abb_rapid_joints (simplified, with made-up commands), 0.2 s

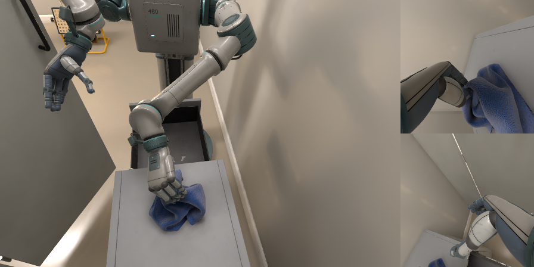R joints 165 42 27 132 50 66 -13, 553 -181 1030, 76 42 -50, 28 -90 -32, 93, tips 15 -10 122, 21 103 119, 4 105 123, -13 105 119, -28 101 98. L joints 104 11 57 70 -106 -79 85, 719 96 852, 21 53 -82, -98 10 -18, 0, tips 15 -47 118, 18 -62 122, 3 -57 122, -12 -54 120, -27 -56 107. Torso joints 711. Camera 955 150 1419, -62 1 -78, -4 100 5
T_ROB_R: MoveAbsJ [165.3,42.2,27.3,131.7,50.5,66.4,-13.1], v10, fine, tool0;
T_ROB_R: g_MoveTo 93.1;
T_ROB_R: Set_thumb [14.8,-9.7,122.0];
T_ROB_R: Set_index [21.3,103.4,119.1];
T_ROB_R: Set_middle [3.9,105.1,122.9];
T_ROB_R: Set_ring [-12.6,105.4,119.5];
T_ROB_R: Set_little [-28.4,101.5,98.4];
T_ROB_L: MoveAbsJ [103.7,11.5,56.9,70.5,-105.6,-78.7,84.7], v10, fine, tool0;
T_ROB_L: g_MoveTo 0.0;
T_ROB_L: Set_thumb [15.1,-47.0,117.8];
T_ROB_L: Set_index [17.9,-61.9,122.4];
T_ROB_L: Set_middle [3.4,-57.4,122.2];
T_ROB_L: Set_ring [-12.2,-54.3,119.5];
T_ROB_L: Set_little [-27.3,-55.8,107.3];
Set_torso [711.0];

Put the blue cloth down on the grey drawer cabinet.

T_ROB_R: MoveAbsJ [165.4,42.3,27.2,131.8,50.4,66.4,-13.0], v10, fine, tool0;
T_ROB_L: MoveAbsJ [102.1,11.0,56.3,69.6,-107.3,-77.3,85.1], v80, fine, tool0;
T_ROB_L: g_MoveTo 0.5;
T_ROB_L: Set_thumb [20.0,-70.5,103.6];
T_ROB_L: Set_index [19.7,-39.7,114.7];
T_ROB_L: Set_middle [4.5,-48.2,117.7];
T_ROB_L: Set_little [-27.3,-55.8,107.5];
